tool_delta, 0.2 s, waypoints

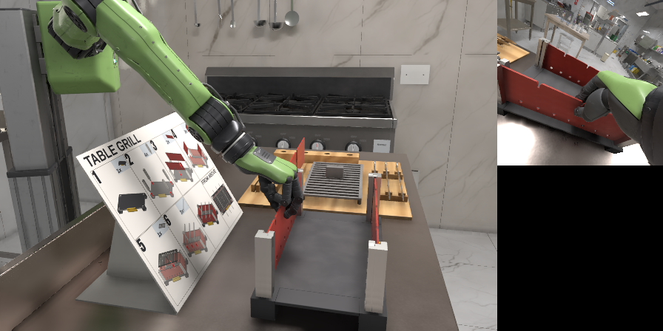R 62 334 776, 17 98 7, 93 -14 -34, 0, tips 15 40 124, 25 52 125, 7 53 125, -10 41 57. Base. Camera 1318, -1 30 95, 100 2 0

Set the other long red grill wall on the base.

R500499502500500500500t500499500i500501500m500501500r500500500
